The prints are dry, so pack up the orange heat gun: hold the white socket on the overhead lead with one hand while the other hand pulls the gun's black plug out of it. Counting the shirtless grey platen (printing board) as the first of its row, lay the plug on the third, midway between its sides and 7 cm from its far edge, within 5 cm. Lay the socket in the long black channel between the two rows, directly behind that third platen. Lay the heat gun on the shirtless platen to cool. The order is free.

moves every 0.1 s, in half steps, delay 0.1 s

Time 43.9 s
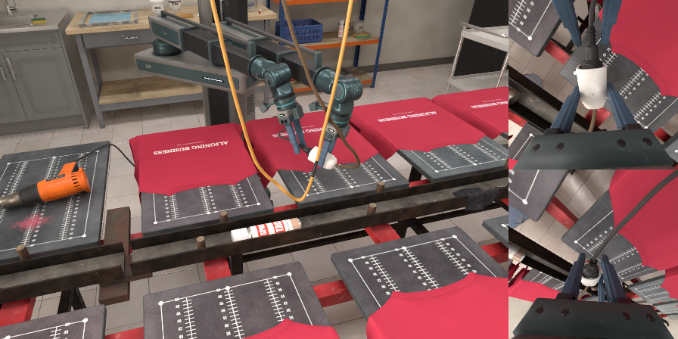C533 R536656511531593480554500584031e501598545 L552660498484598510553500585049e548598515

R506498495502500504500 L481492514502500504500
R509498493 L483492514502498504500
R508498497500500502500 L489494509
L494494505500500502500
hold
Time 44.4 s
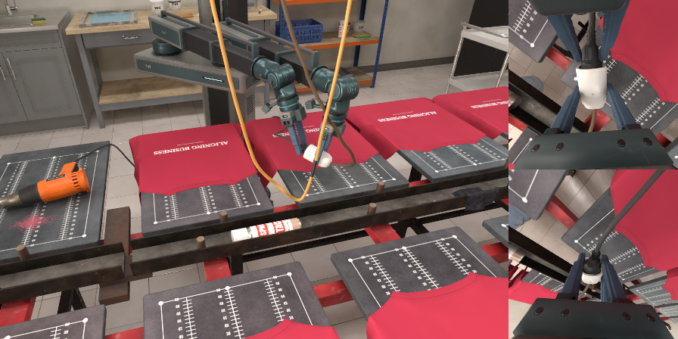C533 R537657510528594481554500584031e504598542 L548659501482598511552500585049e546598517

R500496502500500500470
hold
hold
hold
hold
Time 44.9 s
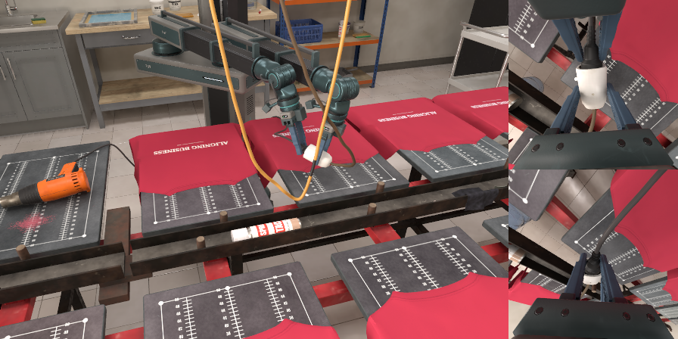C533 R537657510528594482554500584022e504598542 L549659501482598511553500585049e547598517

hold
R489492511497498494500 L509496493498500498500
R480490518495498492500 L523498486496500496500
R478492516 L524498483495500494500
hold
